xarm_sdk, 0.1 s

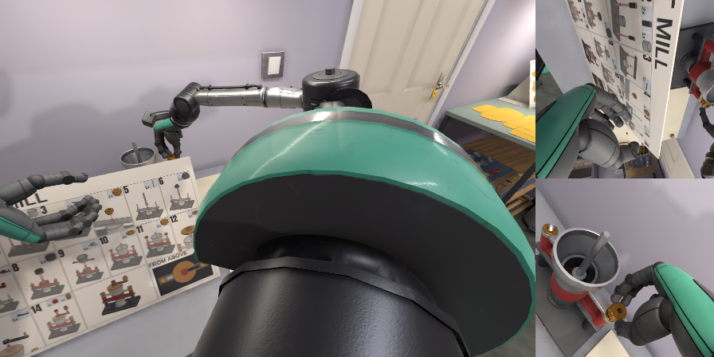R 482 -589 161, 3 0 -100, 94 -33 3, 18, tips 9 28 124, 30 59 125, 12 63 125, -10 42 62, -22 40 56. L 419 -286 283, -27 -95 -17, 1 -18 98, 30, tips 15 -24 124, 21 -69 126, 4 -69 125, -12 -70 122, -28 -72 109. Base. Head -73 38. Camera 44 -83 565, 20 -76 -62, -96 -29 4
right.set_servo_cartesian([481.8, -588.9, 160.9, 178.2, -0.9, 70.5])
right.set_gripper_position(157)
right.move_thumb(9.1, 28.3, 124.2)
right.move_index(29.7, 58.7, 125.3)
right.move_middle(11.6, 63.5, 124.8)
right.move_ring(-9.7, 42.2, 62.4)
right.move_little(-22.0, 40.1, 55.6)
left.set_servo_cartesian([419.1, -286.3, 283.4, 99.9, 3.5, -15.5])
left.set_gripper_position(263)
left.move_thumb(15.3, -24.3, 124.3)
left.move_index(20.9, -69.2, 125.6)
left.move_middle(4.1, -68.9, 125.4)
left.move_ring(-12.4, -69.8, 121.7)
left.move_little(-27.5, -72.0, 109.1)
base.move(0.0, 0.0, 0.0)
head.move(-73.3, 37.8)

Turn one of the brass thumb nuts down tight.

right.set_servo_cartesian([482.0, -588.9, 161.1, 178.2, -0.9, 70.5])
right.set_gripper_position(28)
right.move_thumb(16.1, 39.3, 122.2)
right.move_index(26.4, 53.2, 123.6)
right.move_middle(10.2, 56.9, 123.0)
right.move_ring(-9.7, 42.2, 62.5)
right.move_little(-21.8, 40.1, 55.6)
left.set_servo_cartesian([419.3, -286.2, 283.4, 99.9, 3.5, -15.5])
left.set_gripper_position(264)
left.move_thumb(15.2, -24.4, 124.0)
left.move_index(20.9, -68.4, 125.1)
left.move_little(-27.5, -71.9, 109.1)
